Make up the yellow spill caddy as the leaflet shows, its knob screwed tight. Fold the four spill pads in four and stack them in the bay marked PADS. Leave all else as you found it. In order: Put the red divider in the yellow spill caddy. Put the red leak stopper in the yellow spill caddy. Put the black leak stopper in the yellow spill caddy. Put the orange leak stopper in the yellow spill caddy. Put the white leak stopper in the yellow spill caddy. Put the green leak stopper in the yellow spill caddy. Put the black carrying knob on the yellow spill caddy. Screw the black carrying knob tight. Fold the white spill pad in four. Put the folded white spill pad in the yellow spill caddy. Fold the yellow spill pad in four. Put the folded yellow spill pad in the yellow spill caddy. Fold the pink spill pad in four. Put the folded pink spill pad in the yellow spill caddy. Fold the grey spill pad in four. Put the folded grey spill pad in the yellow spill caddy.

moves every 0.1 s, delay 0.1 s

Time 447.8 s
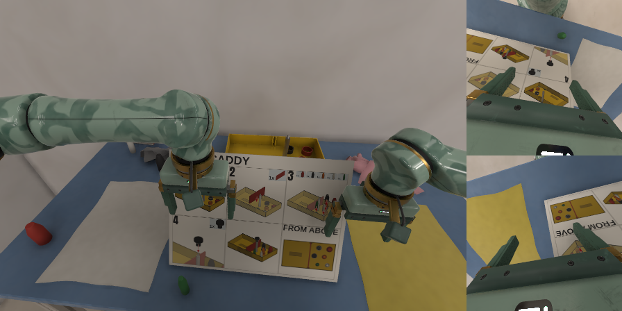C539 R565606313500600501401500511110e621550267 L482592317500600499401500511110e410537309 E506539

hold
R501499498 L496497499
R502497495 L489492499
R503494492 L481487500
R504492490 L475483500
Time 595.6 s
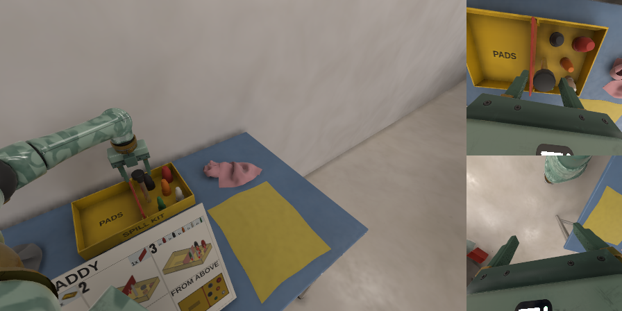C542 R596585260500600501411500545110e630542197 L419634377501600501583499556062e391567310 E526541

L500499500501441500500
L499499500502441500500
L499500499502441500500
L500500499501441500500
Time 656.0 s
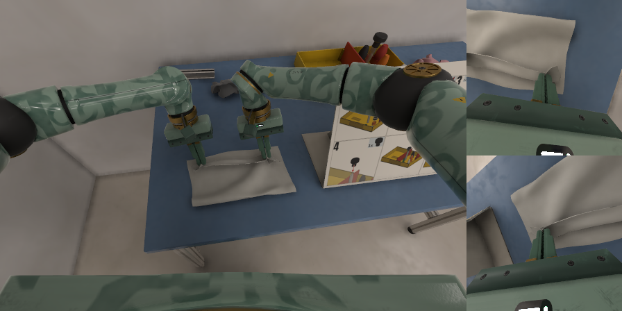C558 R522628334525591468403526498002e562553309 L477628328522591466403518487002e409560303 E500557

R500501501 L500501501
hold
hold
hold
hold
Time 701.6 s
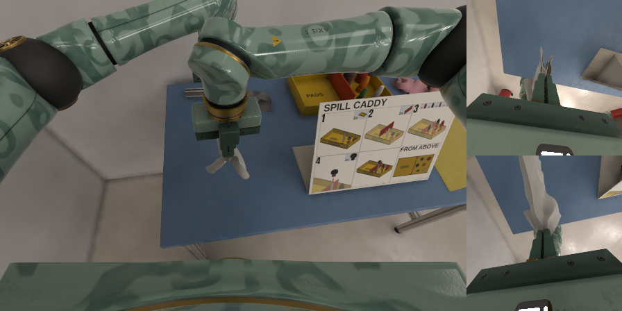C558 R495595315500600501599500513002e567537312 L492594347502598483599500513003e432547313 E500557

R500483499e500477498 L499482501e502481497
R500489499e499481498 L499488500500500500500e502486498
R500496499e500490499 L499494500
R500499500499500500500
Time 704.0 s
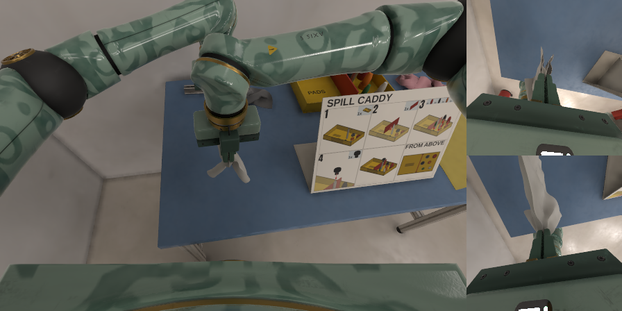C558 R495599314500600500599500513002e566533312 L492598346502598482599500513003e432549312 E500557

R500518498e500516503 L500516500e498517504
R500514498e500514503 L499512500e497514505
Le497507504
hold
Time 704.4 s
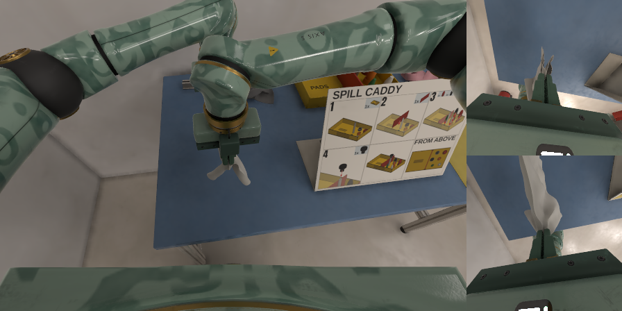C558 R494598312500600500599500513002e566532311 L492597343502598482599500513003e431548312 E500557

hold
hold
hold
hold
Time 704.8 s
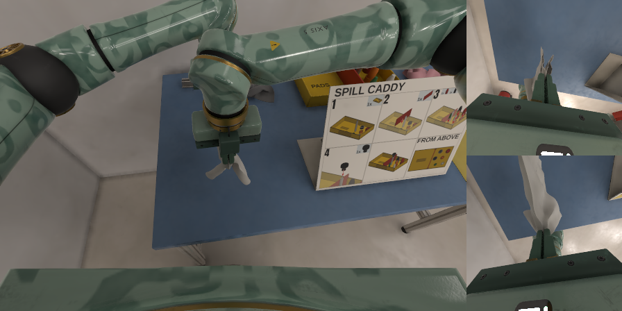C558 R494596311500600500599500513002e566531311 L492596343502598482599500513003e430547312 E500557

R502500502500497499500 L498499502500497500500
R504499503500494499500 L496498502500494499500
R504499505500493499500 L495497503500492499500
R504499506500492499500 L494497503500492499500
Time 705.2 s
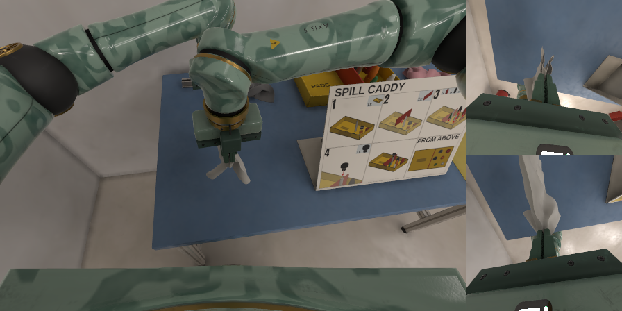C558 R495596312501600500598499517002e566530311 L491595344504598482598500517003e429547312 E500557

R505499507500491498500 L494497504500491498500
R505498508500491498500 L495498504500490498500
R505497509501490498500 L495498504500490498500
R505498510501489498500 L494497505500490498500
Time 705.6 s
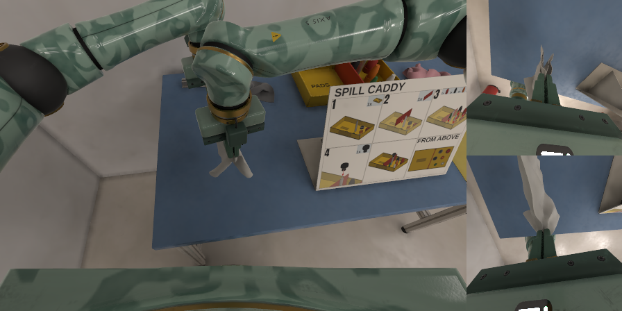C558 R497596315503600501595497530002e567528311 L489595345508598482595497531003e426547311 E500557

R506498511501489498500 L494497505500489497500
R506497512501489498500 L495497505501489497500
R506497513501489497500 L495497506501489497500
R506497513502489497500 L495497507501488497500
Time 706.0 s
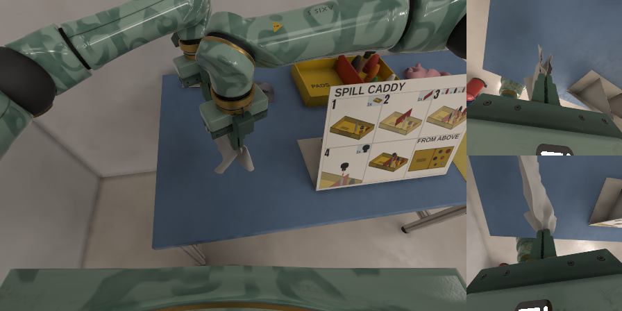C558 R500595320506600503589494545002e567525310 L487593348515598485589494545003e422547311 E500557

R506497514502488497500 L495497507501488497500
R507497516502488497500 L496497507502488496500
R507497517503488497500 L496497508503488496500
R507496518504487497500 L496497509503488496500
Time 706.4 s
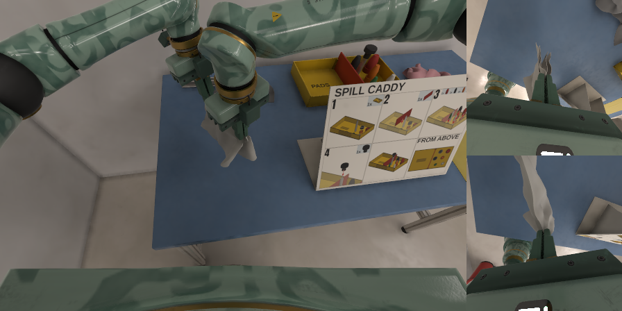C558 R503594327510599507579488560002e567522310 L485592351522597490579489560003e417547310 E500557

R507497519504487496500 L497497510503487496500
R507497521504488496500 L498497511504487497500
R507497522504488497500 L498496511504488497500
R507496522504487497500 L498496512505488496500
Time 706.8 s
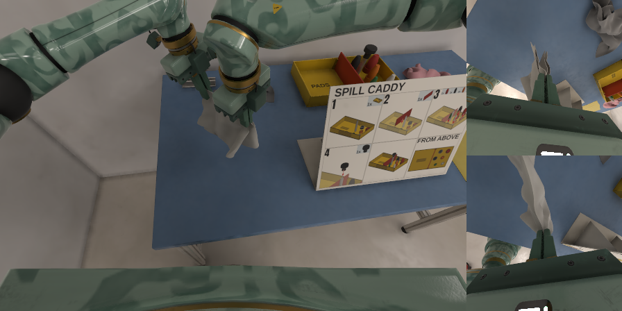C558 R506592336513598514565480573002e566519310 L484591355528596499565482574003e414548308 E500557

R507496524504487497500 L499496513505488496500
R507496525505488497500 L500496513505488497500
R507496526506488497500 L500496515505487498500
R508496528506488497500 L501496517506488498500
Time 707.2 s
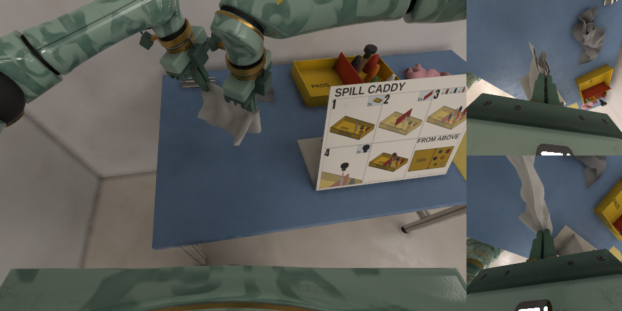C558 R509591346514596523549473583002e566517309 L483590361533594511550473583003e411549307 E500557

R508496529506489498500 L502496518507488497500
R508496530506489498500 L502496519507488497500
R507496531506489498500 L502495520507489498500
R507496531507490498500 L503495520507490499500
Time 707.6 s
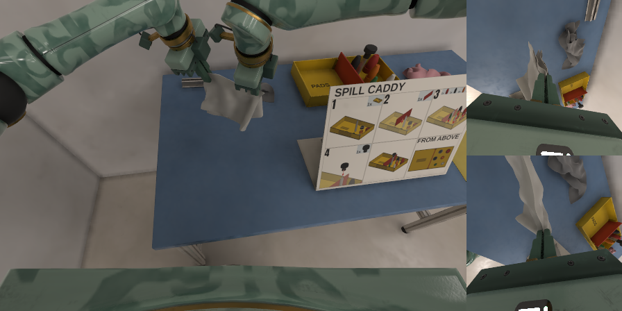C558 R513589359513593534533464587002e567516309 L484588369533591525533464587003e412549308 E500557

R508496531507490499500 L504496520507490499500
R508496531507490499500 L504496520507490499500
R507496530506491499500 L504495520507491499500
R506497528506492499500 L503496519506491499500
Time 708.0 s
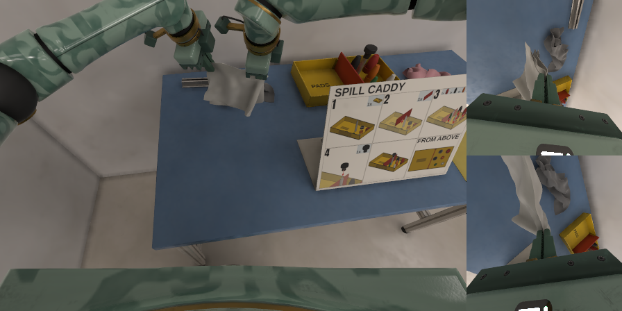C558 R516587373510589544518455587002e568518309 L486587378530587538519455588003e416549309 E500557

R505497526506493500500 L503496517506491500500
R505497523505493500500 L503496515506493500500
R504497514504496500500 L502497509504496500500
R502499504502499500500
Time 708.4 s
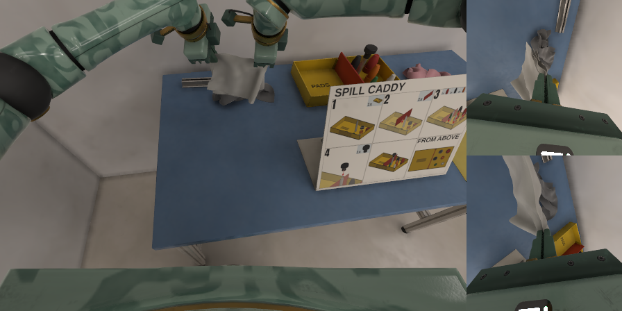C558 R518586384506586551509449585002e568521310 L487585385526584548509449585003e420549310 E500557

L499499500
hold
hold
B501498500
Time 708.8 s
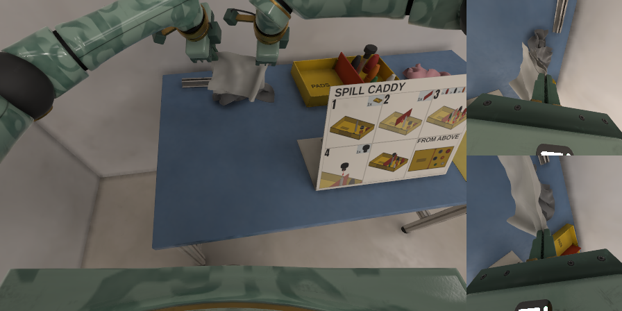C558 R519586386504585553507447584002e569522310 L488585387525583550507447584003e421549310 E500557

R500499500 B502492502
B505485504
B507477505
L502500500 B509469507
